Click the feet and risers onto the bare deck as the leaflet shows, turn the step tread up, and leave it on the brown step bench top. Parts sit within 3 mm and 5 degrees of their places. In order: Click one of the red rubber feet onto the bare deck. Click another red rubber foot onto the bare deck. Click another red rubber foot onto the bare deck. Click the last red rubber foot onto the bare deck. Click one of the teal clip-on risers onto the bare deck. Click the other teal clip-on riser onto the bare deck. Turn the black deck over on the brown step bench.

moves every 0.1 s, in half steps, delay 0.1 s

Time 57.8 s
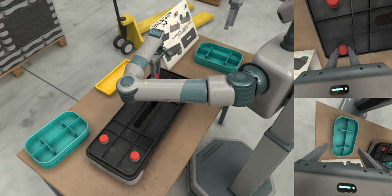C548 R625713581482594471451466420128e718670584 L511741504500600500445500417038e481683425

L502494498
hold
hold
hold
R502498498500500500460 L502494498500500500518
R502498498500500500460
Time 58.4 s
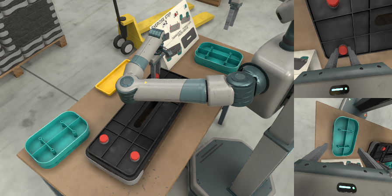C548 R625713581482594471451466420128e718670584 L511741504500600500445500417038e481683425

R502498498500500500460
R500498498500500500461
hold
hold
L500486498
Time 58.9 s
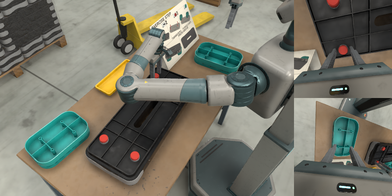C548 R625712581482594471451465420056e718670584 L511740504500600500445500417056e481683425

L500462498
R500502496 L516444505502500500500
R502506496 L545438520506500498500
R502512496 L578450534508500496500
R502514498 L604468547510500494500
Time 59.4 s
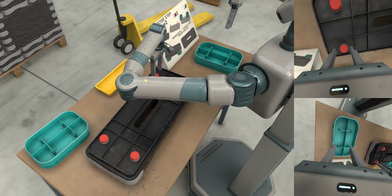C548 R625713581482594471451466420056e718670584 L513733505500600501445501416056e481680427

R502516498 L619486553510500494500e520500581
R500518498 L623494556510500492500e524504585
R500518496 L623496556512498491500e528510585
R500518496 L625496554512498491500
R500518496 L625496554512498491500
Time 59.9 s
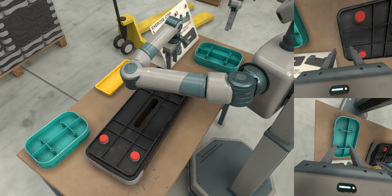C548 R625717581482594470451465420056e719672583 L537729516505600508446509417056e486680444

R502518498 L625496554512500491500
R500518498 L625496556512500491500
R500516496 L625496556512500491500
R500516496 L625496556512500491500
R500516496 L623496554514500491500
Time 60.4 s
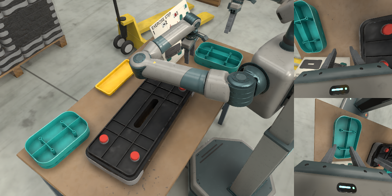C548 R625721581482594471451465420056e719674583 L566729530511598516447519417056e498684467

R500518496500502500500 L623496554514498493500
R500518496 L623494554514498491500
R500516496 L621494554512498493500
R500516496 L615494553512500493500
R500514496 L600496545510500494500
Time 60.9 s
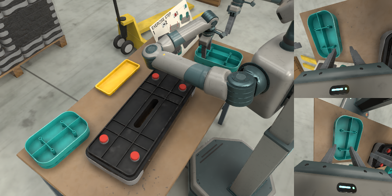C548 R626725581482594470450465420056e720675583 L589728541515596524449528419056e510686482

R500510496 L578496534508500494500
L551496522506500496500
L526496509
L510498502
hold
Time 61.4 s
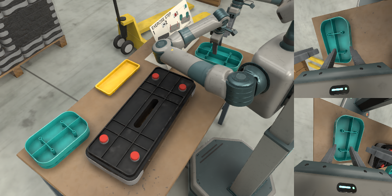C548 R626727581482594471450465420056e720676583 L605728548518594528450533420056e521687491

hold
hold
R500498498
hold
L498498496
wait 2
L500498496
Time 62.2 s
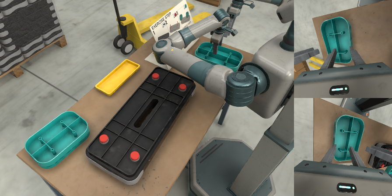C548 R626727581482594471450465420056e720676583 L605728548518594528450534420056e521687491

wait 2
R500522496 L502522498e498510496
R498550496 L502548498
R498582496502498500500 L502580500502498500500
R498598496e500534496 L502596500
R498600496e498534496 L502598500
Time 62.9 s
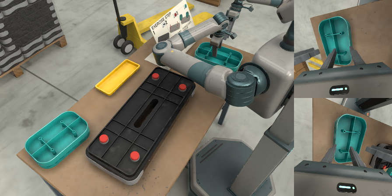C548 R625734581482594471451465420056e720678582 L605735548518594529450534420056e520691490

R498588496e500530496 L502588498
R496562492e496522498 L504562502
R493534486 L506536508
R491514480 L511514514
R491504478 L513504515
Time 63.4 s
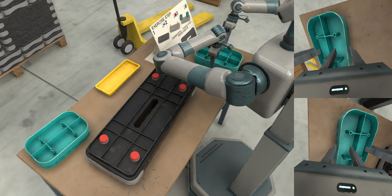C548 R624751580482594471451466420056e720684582 L606751549518594529451534420056e522701487

R491500484 L509500512
hold
L506498508502500498500
hold
hold
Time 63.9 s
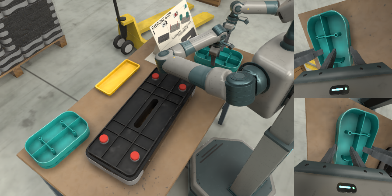C548 R624752579483595473450468419057e719684582 L607752551517595528450532419058e524701489

hold
R493474488 L504474506
R491448486 L502448504
R483414479 L494414496
R472394467 L483392487
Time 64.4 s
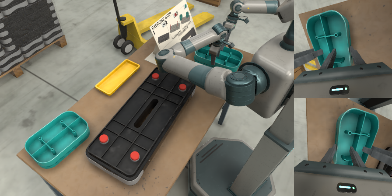C548 R624748579483595473450468419057e719682582 L606748551517595527451532419058e523698490

R462380458 L473378477e466428496
R452376452e455462520 L465374470
R437386439e439464523 L450384458
R423404428e419468526 L435404445
R408438412e403484525 L419436432
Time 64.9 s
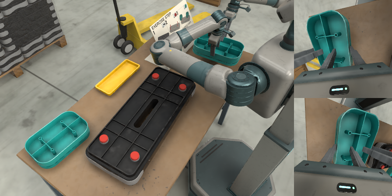C548 R617727573483595473450468419058e712676585 L600727545517595527450532419058e516685488

R395468403e389498523 L408466422
R389486399e383502520 L402484418
R389494397e375506514 L400494417
R389496397e372508508 L400496415
R389496395e372508502 L400496415
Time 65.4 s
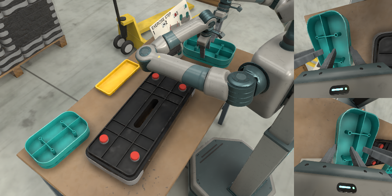C548 R597720557484595473450469419058e690673590 L580720529517595527450532419058e499682470

R389498395e366502494 L400498415
R387496395 L400498415
R387496397 L400498415
R389496397 L400496417
R389496397 L400496417
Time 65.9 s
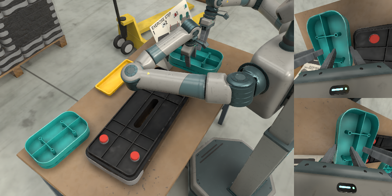C548 R573720536484595473450469419058e656672588 L555720508517595527450532419058e483683433

R389496397 L400496417
R389496397 L400496417
R391498397 L402498416
R395498401e385498443 L406496420
R404498408 L414498426
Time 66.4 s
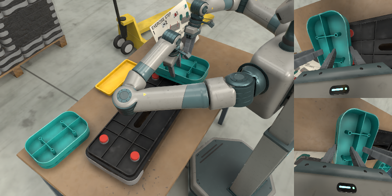C548 R552720519484595473450469419058e635672581 L535721491517595527450532419058e480682405

R424502425 L435502445
R447508446 L458510464
R470508467 L481508487
hold
R493498486
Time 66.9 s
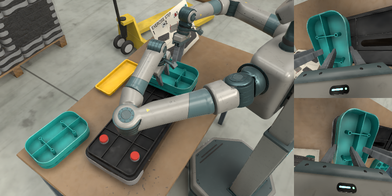C548 R538722507484595473450469419058e619671572 L521723479517595527451532419058e483679383

hold
hold
hold
hold
L510494508
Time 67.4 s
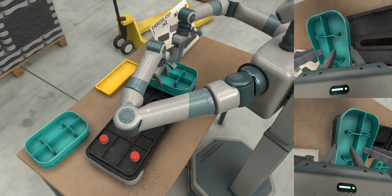C548 R537723507483595473450468419058e618672571 L520723479517595527451532419058e483679382

R500498490 L510498508
R502506490 L512508507
R502514490494498504500 L514514507
R500518490 L512518509
R500518490 L510518510
R498518490 L510518508
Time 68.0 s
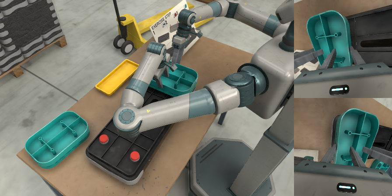C548 R538726507483595472451468419058e619674572 L521726479517595527451532419058e483680382

R497518488 L510518508
R497518488 L510516508
R499514488 L510514508
hold
L508510508504500496500
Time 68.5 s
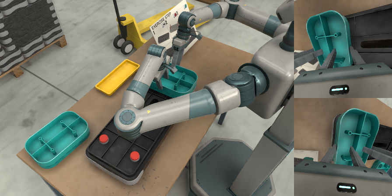C548 R538729507483595473451468419057e620676572 L521729479516595528451532419057e483682382

hold
hold
R497498488 L508498508
R497490486 L508492508
L508490508
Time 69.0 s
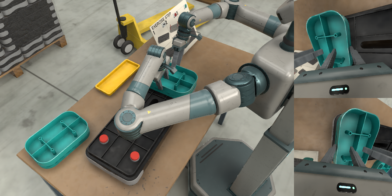C548 R538729507483595473451468419057e619676572 L521729479517595528451532419057e483682381

hold
hold
hold
R506488498 L502488494
R510480510 L493482484
R513458513 L491460480
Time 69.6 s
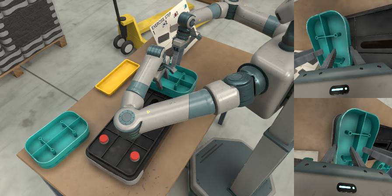C548 R538729507483595472451468419057e620676572 L521729479517595528451533419057e483682381

R511438520498502502500 L487442485
R500424534498506500500 L476436507502506500500
R491420557500514500500 L457446532500510500500
R480428581500520500500 L435468557500516500500
R475438597500526500500 L417490574500520500500e483510575
